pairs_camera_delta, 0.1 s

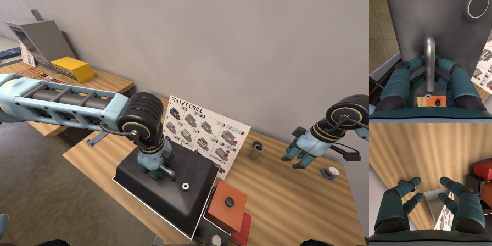R 389 124 455, 0 68 73, -72 51 -47, 34, tips 19 -25 131, 19 25 131, -19 24 131, -19 -24 131. L -76 138 390, 0 67 74, 51 -63 58, 0, tips 19 3 130, 19 -5 130, -19 -5 130, -19 4 130. Base. Head 0 47. Camera 661, 0 -68 -73

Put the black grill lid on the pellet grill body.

R: position x=+0 y=+0 z=+0 rotation rx=+0.0 ry=+0.1 rz=-0.1 index index_x=+0 index_y=+0 index_z=+0 middle middle_x=+0 middle_y=+0 middle_z=+0 ring ring_x=+0 ring_y=+0 ring_z=+0 | L: position x=-3 y=+7 z=+0 rotation rx=-0.2 ry=-0.1 rz=+0.1 grip=+1 thumb thumb_x=+0 thumb_y=-25 thumb_z=-18 index index_x=+0 index_y=+38 index_z=-32 middle middle_x=+0 middle_y=+37 middle_z=-32 ring ring_x=+0 ring_y=-37 ring_z=-31 | base forward=+0 left=+0 turn_left=+0.0
